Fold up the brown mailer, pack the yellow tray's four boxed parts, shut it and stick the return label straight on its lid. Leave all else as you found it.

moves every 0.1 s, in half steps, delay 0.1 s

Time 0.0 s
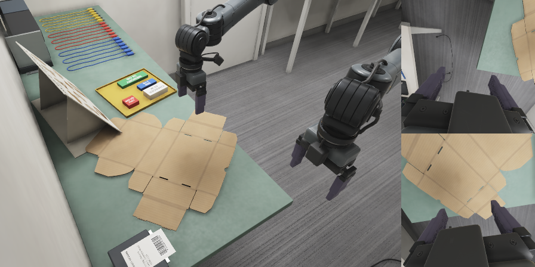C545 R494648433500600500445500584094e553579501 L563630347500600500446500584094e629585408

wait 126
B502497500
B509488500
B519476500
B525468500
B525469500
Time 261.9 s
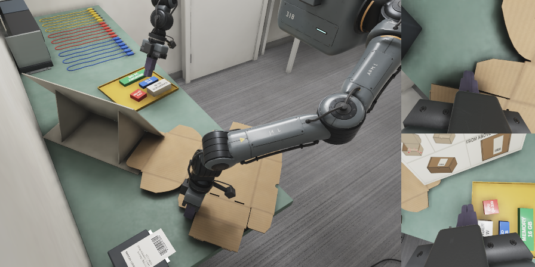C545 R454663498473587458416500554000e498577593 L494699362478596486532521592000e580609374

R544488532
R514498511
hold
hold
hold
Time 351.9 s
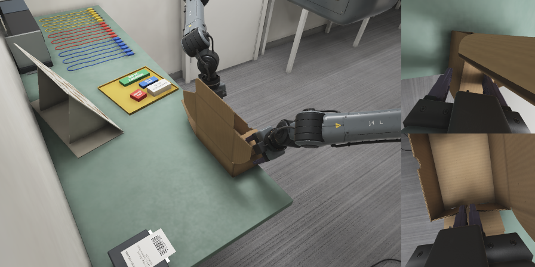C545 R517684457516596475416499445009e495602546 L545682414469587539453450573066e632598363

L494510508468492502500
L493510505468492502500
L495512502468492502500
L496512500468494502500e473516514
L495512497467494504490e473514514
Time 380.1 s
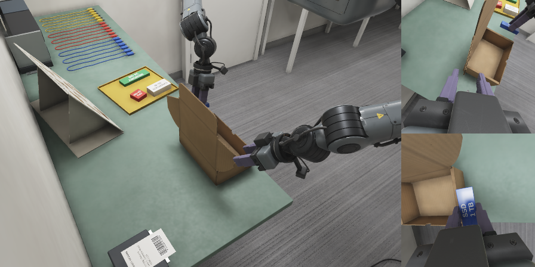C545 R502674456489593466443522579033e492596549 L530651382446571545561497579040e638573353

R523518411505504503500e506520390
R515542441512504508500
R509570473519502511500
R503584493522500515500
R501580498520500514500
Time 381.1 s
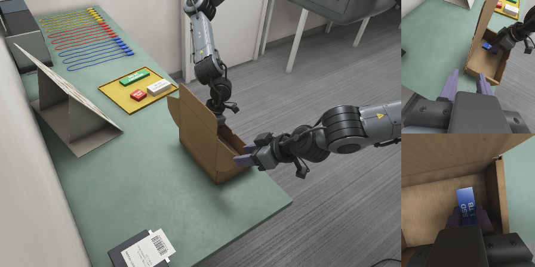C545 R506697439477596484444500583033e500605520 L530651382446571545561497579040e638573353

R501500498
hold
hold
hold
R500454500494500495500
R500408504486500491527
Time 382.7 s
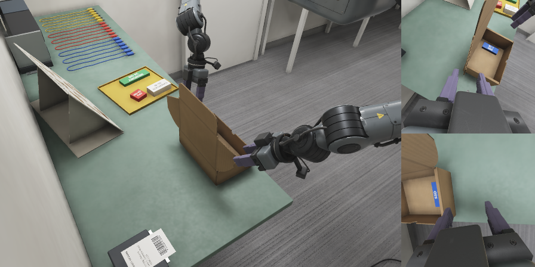C545 R489676479489594467437519576070e494586573 L530651382446571545561497579040e638573353

R436512587510494507500
R434512586510494507500
R433512588510494507500
R436512587510496507500
R436514587509496509500e510470529
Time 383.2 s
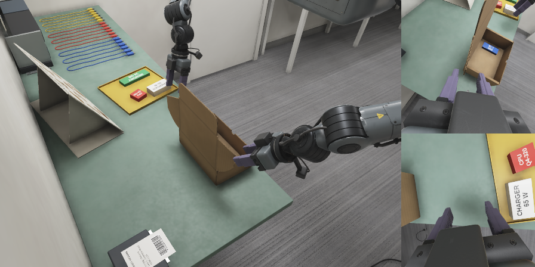C545 R473679500485595474433509573070e498578585 L530651382446571545561497579040e638573353

R438516583509494509500
R440532578508496506500
R450546567505498503500
R473532538
R490510511
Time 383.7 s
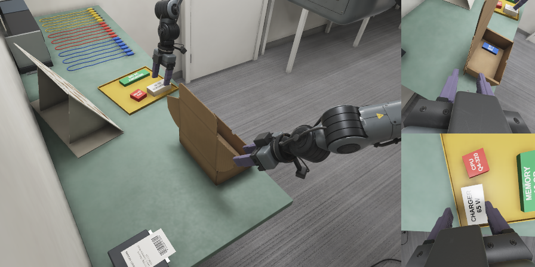C545 R457688521481596480430501571070e499576588 L530651382446571545561497579040e638573353

hold
hold
R502500501
hold
hold
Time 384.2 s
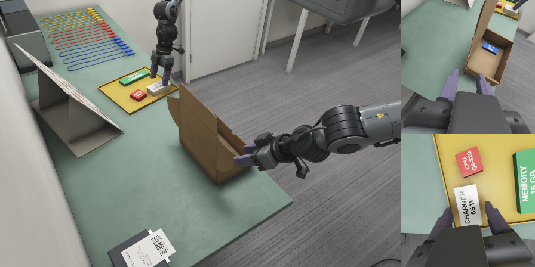C545 R457688521480596480430500571070e499576588 L530651382446571545561497579040e638573353

R503500499
hold
hold
hold
R500518500
R499538502
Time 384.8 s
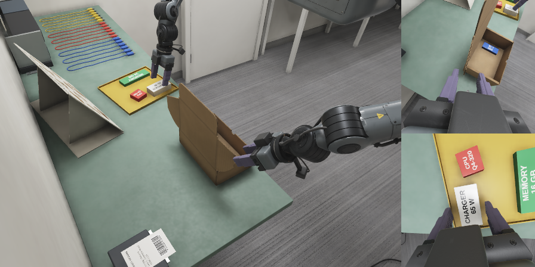C545 R457689521480596480430500571070e499577588 L530651382446571545561497579040e638573353

R499544502502500501500
R497538501
R497524501
R500508500
hold
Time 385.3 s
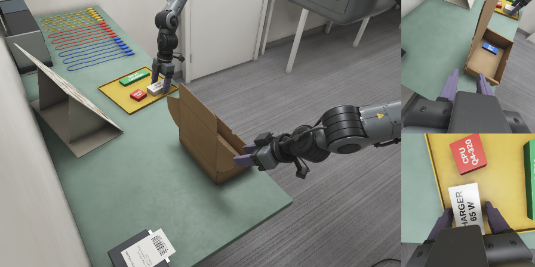C545 R457698521480596481430500571070e499582585 L530651382446571545561497579040e638573353

R500498500500502500496
hold
hold
hold
R500500500500500500496
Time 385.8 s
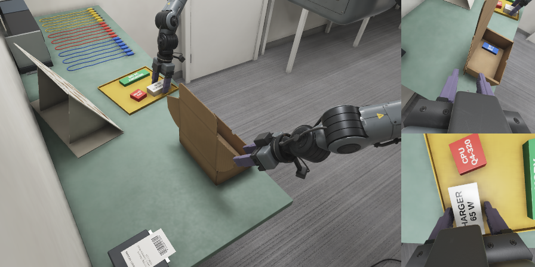C545 R457697521480596481430500572066e499582585 L530651382446571545561497579040e638573353

hold
R500500500500500500496
hold
R500500500500500500496
hold
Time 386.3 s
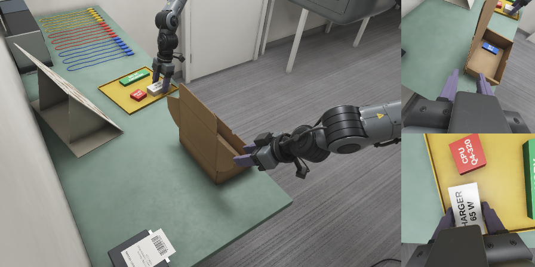C545 R457697521480596481430500572055e499582585 L530651382446571545561497579040e638573353

R500500500500500500496
hold
R498500499500500500496
hold
R500494500
R500462500
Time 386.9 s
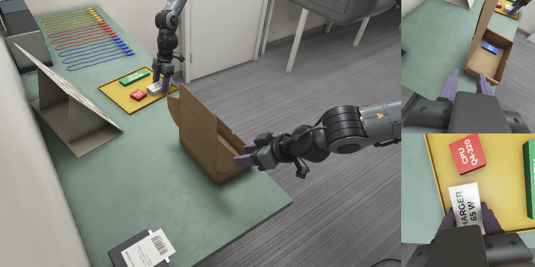C545 R457697521480596481430500572051e499581585 L530651382446571545561497579040e638573353

R498432499
R497446501
hold
hold
hold
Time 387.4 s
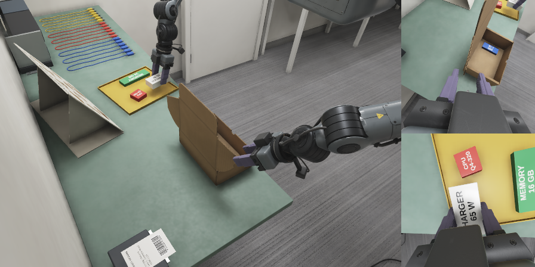C545 R457687521480596481430500572051e500576588 L530651381446571545561497579040e638573353

hold
hold
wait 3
R524482465500484500500
R549464430500470500500
R560462418500466500500e484498481
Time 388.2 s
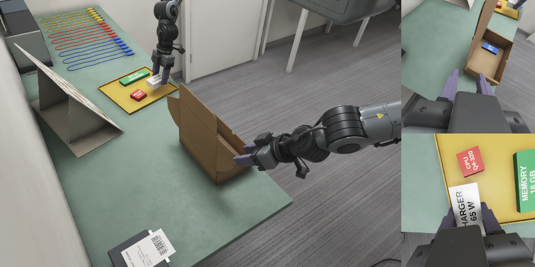C545 R460685516482596479425500566051e499577587 L530651382446571545561497579040e638573353

R561468419500466500500e482502473
R560474416500464500500
R561482414500464500500
R561486414500464500500
R563488415500464500500
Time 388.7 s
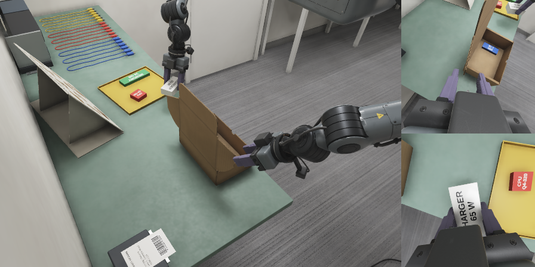C545 R478678493489596475407499537051e494580577 L530651382446571545561497579040e638573353

R563490415498464499500e478522436
R561492414498462499500e477520431
R560492416500462500500e481522424
R561492414500464500500e484522419
R559494413500466500500e487520412
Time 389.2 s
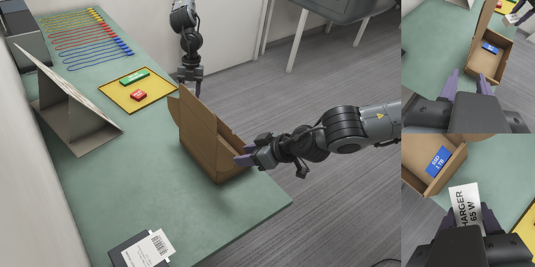C545 R495675470499596472400499502051e488587557 L530651382446571545561497579040e638573353

R558498412500466500500e491520407
R556500411500464500500e496516403
R555502409500464500500
R554502411500466500500
R554502411500466500500
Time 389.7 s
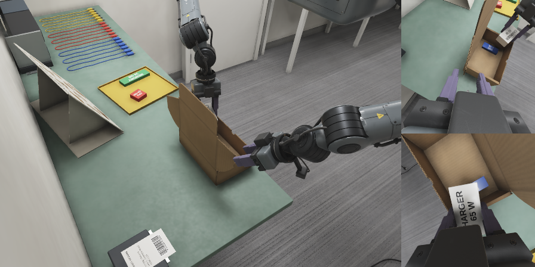C545 R512675445508596474405500468051e489591530 L530651382446571545561497579040e638573353

R554504411500466500500
R551512416500468500500
R534540443500480500500
R515568474498490499500e526522464
R504584495
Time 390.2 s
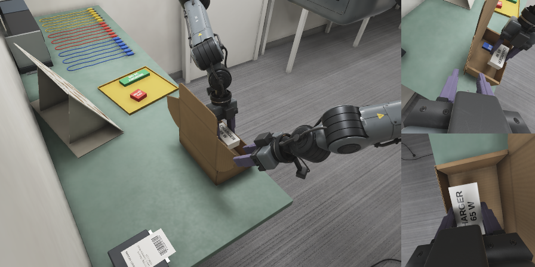C545 R524685425515596478417500444051e496595509 L530651381446571544561497579040e638573353

R500582500
R499558502
R499530502
hold
R499502502502500501510
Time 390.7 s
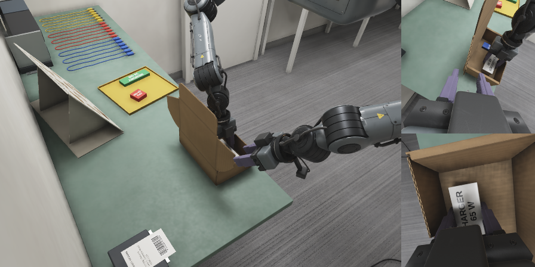C545 R524698425515596477417500444051e501600507 L530651382446571545561497579040e638573353

hold
R499502502500500500500
hold
hold
hold
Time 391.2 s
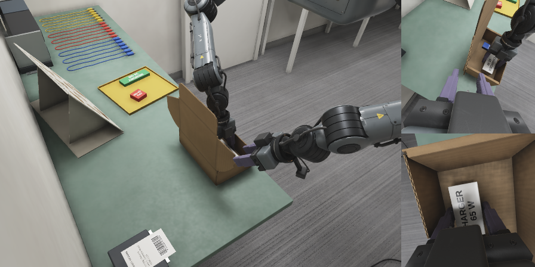C545 R524698425515596477417500444061e501600507 L530651382446571545561497579040e638573353

hold
hold
R500454500
R500410500
R490402511500504500500e463458522
R483414527499508497500
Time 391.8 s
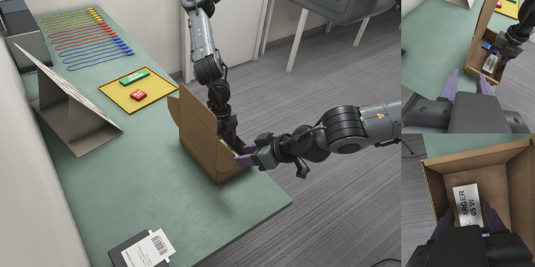C545 R524685425515596477417499444061e495594510 L530651381446571545561497579040e638573353

R468446553497512496500
R455480576494518495500
R448498590495522493500
R446500589495522493500
R448498586492522494500
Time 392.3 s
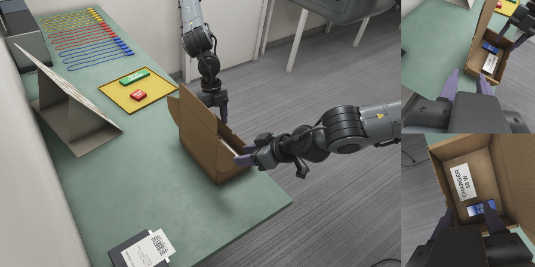C545 R511676446515594470408502460061e488591537 L530651382446571545561497579040e638573353

R448498586492522494500e500480611
R444502589496524494500
R440502584498524495500
R437504581499526497500
R431506578500528500500
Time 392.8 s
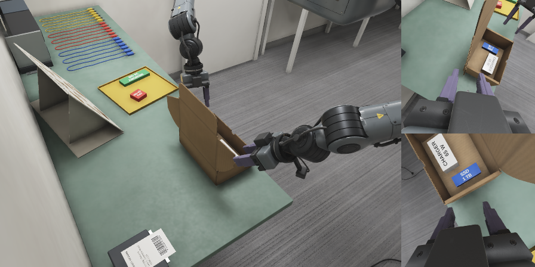C545 R495676469511592463402505482061e490586564 L530651382446571545561497579040e638573353

R430508577503530499500
R428506576504530500500
R428508576504530500500e512474544
R425508577504532502500e512474539
R425508577504532502500
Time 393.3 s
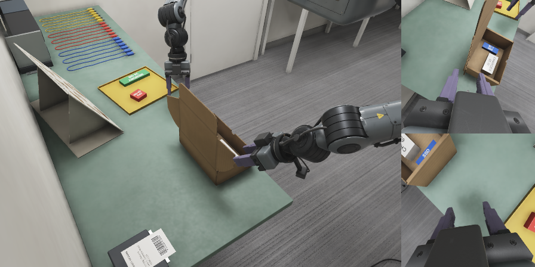C545 R477678488502593464400505509061e494579579 L530651382446571545561497579040e638573353

R427508578504530500500
R428508576504530500500
R428508576506530501500
R430508577506530501500
R428506576504530502500
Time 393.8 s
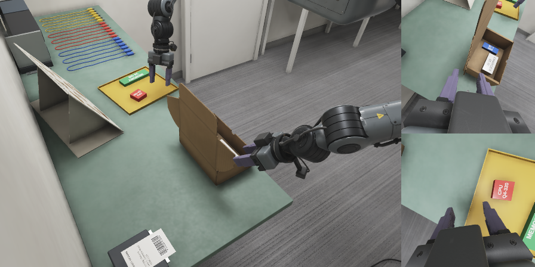C545 R454680511490595470408503540061e497576585 L530651382446571545561497579040e638573353

R427508578504530502500
R429508579504530500500
R427508578504530500500e495496496
R428512576504530500500e494498490
R435526571504524502500
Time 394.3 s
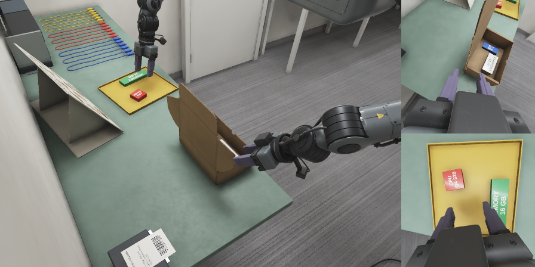C545 R435682531483596477422501563061e496575585 L530651382446571545561497579040e638573353

R446540561504514502500
R469530536502506501500
R489510510
hold
hold
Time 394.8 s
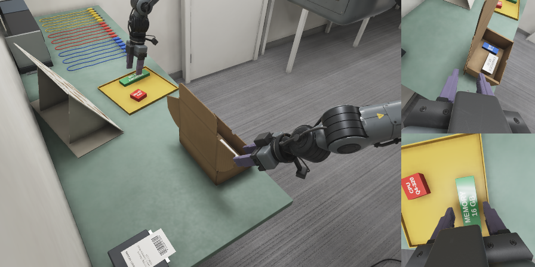C545 R426688541480596480428500570061e495579581 L530651382446571545561497579040e638573353

hold
hold
R499518502500502500497
R499536502
R500542500500502500500
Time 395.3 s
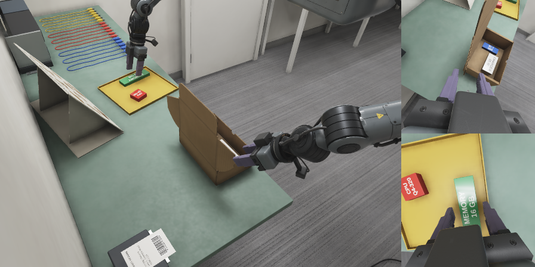C545 R425692541480596480429500570060e495581579 L530651382446571545561497579040e638573353

R499538502
R498522504500502500500
hold
hold
R500500500500500500496
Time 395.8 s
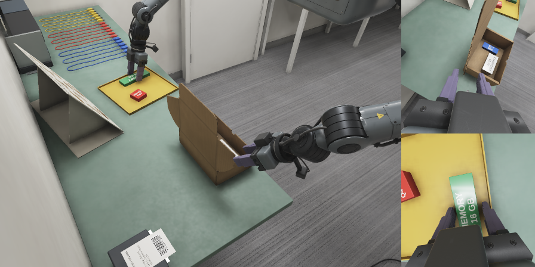C545 R425697542480596480430500571058e495584576 L530651382446571545561497579040e638573353

hold
hold
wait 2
R500500500500500500496
hold
R500500500500500500496
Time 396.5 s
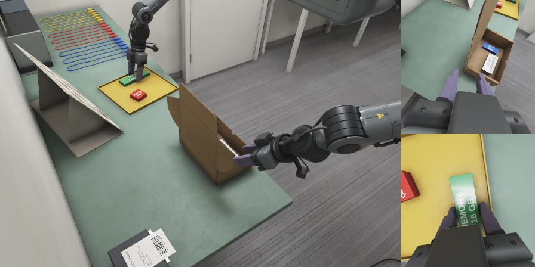C545 R425697542480596480430500571050e495584576 L530651382446571545561497579040e638573353

hold
R500500500500500500496
hold
R500500500500500500496
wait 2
R500494500500500500506
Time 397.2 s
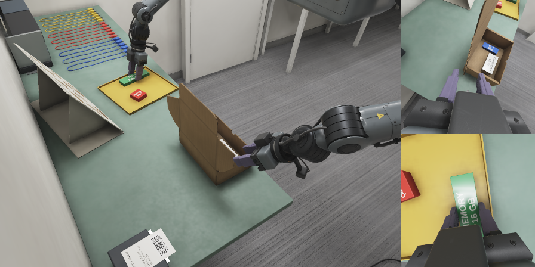C545 R425697542480596480430500571044e495584576 L530651382446571545561497579040e638573353

R500462500
R499432502
R498448504
R500482500
hold
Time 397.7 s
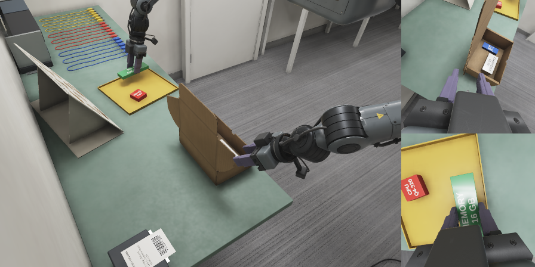C545 R425687542480596481430500571044e495579582 L530651382446571545561497579040e638573353

hold
R529488467500488500500
R561476434500476500500
R575472423500474500500e506476520
R575474423500474500500
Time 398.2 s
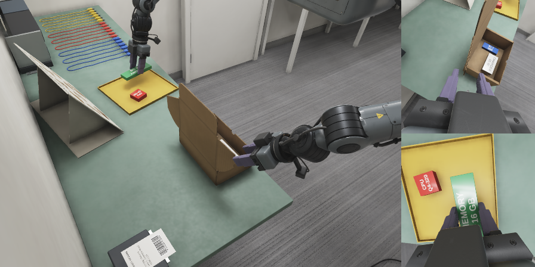C545 R434684533482596478422500563044e497575585 L530651382446571545561497579040e638573353

R570476423500472500500
R573480422501472498500
R574484420501472498500
R574488420500472500500
R572492419498472499500
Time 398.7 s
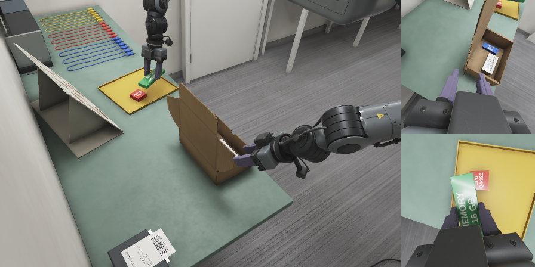C545 R455678511488596475408499540044e496575584 L530651382446571545561497579040e638573353

R573494422498470499500
R574494420500470500500e482514463
R574496420501472498500e479514457
R572494419500472500500
R573494422500472500500
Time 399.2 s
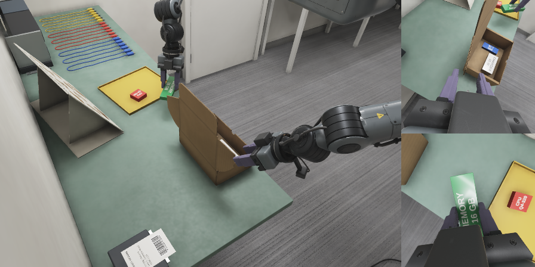C545 R478676487497596473401499511044e492580574 L530651382446571545561497579040e638573353

R573494422500472500500
R574494420500472500500
R572496419501472498500
R570496418501472498500e486520418
R566498414500472500500e488516410
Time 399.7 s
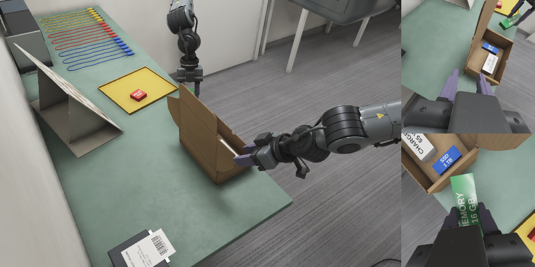C545 R496675468504596473401500486044e488587555 L530651382446571545561497579040e638573353

R560500411500472500500
R557502410500472500500
R555504409500474500500
R557504410500474500500
R557504410500474500500
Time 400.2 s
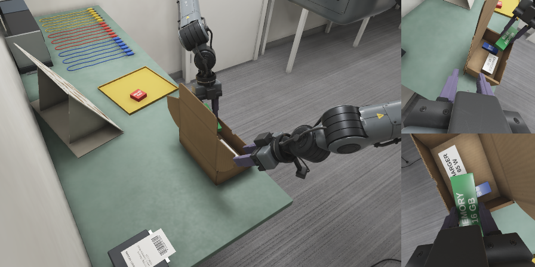C545 R513676443511596475408500461044e489592527 L530651382446571545561497579040e638573353

R552512414500474500500
R545526424498478499500e528506414
R527552453498486499500
R508572484
R502558501
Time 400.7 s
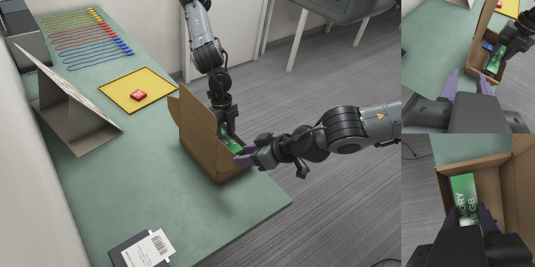C545 R525687424516596478417501444044e497596508 L530651381446571545561497579040e638573353

R499530502
R497510501
R497502501499500502510
R499502502
hold
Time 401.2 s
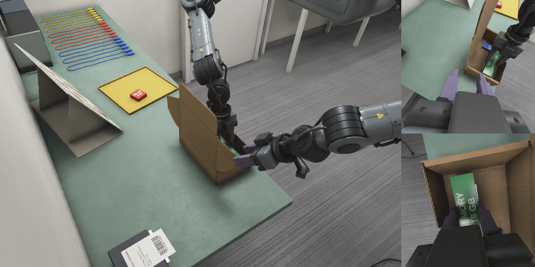C545 R525691424515596477417499444044e498598509 L530651382446571545561497579040e638573353

hold
hold
hold
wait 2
R500456500
R497416505501502498516
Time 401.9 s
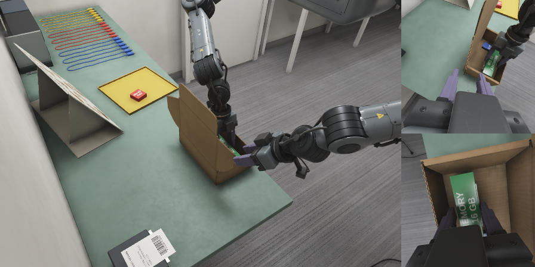C545 R525687425515596477417500444054e497597509 L530651382446571545561497579040e638573353

R478426532499510497500
R461458563495518496500
R453482584494522495500e469488607
R449494587495522493500
R446498585495522493500
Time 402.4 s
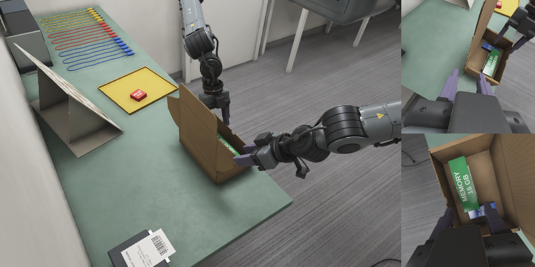C545 R514676441515594471409501458070e489592531 L530651382446571545561497579040e638573353

R448500586494524495500
R448500586494524495500
R444500584495524493500
R435502580497526496500
R428506572501528498500
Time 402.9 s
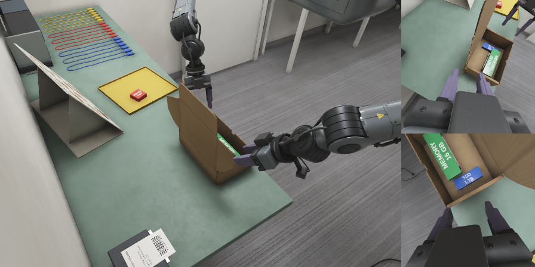C545 R498676464511592463402504480070e490588560 L530651382446571545561497579040e638573353

R420508566503532499500e507476550
R414510559504534500500
R410510559505532503500
R412510558506532501500
R413510560506534501500
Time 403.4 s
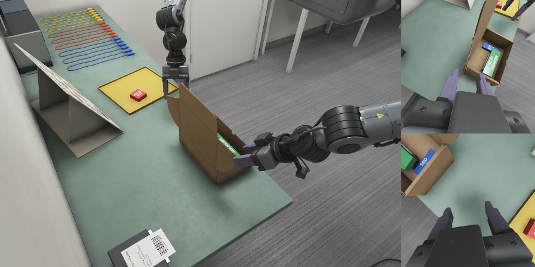C545 R474678481500594465401504511070e492583571 L530651382446571545561497579040e638573353

R411510560505534503500
R413512560505532503500
R414512559506532501500
R414510559506534501500e495492497
R414514559506532501500
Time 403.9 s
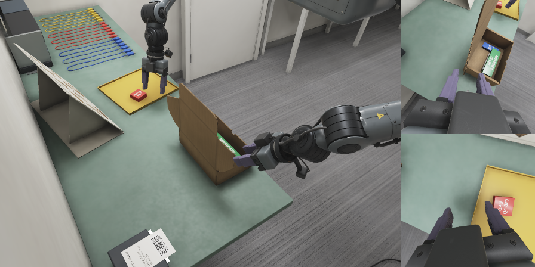C545 R450681497489595472409502542070e492581573 L530651382446571545561497579040e638573353

R420530555505524503500
R435544547504516502500
R463532527
hold
hold
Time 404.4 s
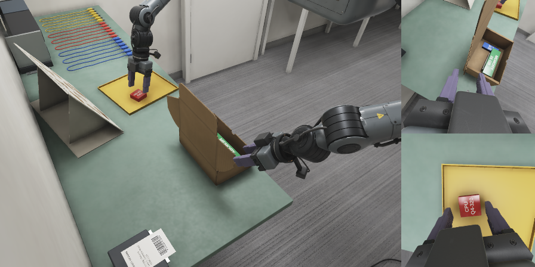C545 R436688507485596477416500554070e491584569 L530651382446571545561497579040e638573353

hold
R500500500
hold
R499510502500502500500
R497526501500506500500
R497538501500508500500
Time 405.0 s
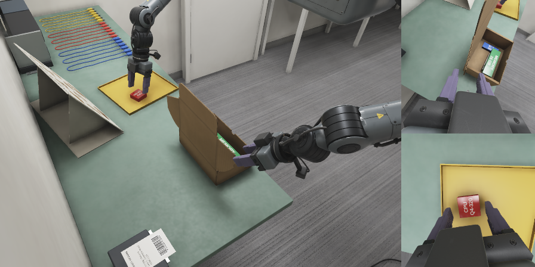C545 R435692507484596477417500556070e491585568 L530651382446571545561497579040e638573353

R498540504500508500500
R498532504
R499514502500502500500
hold
hold
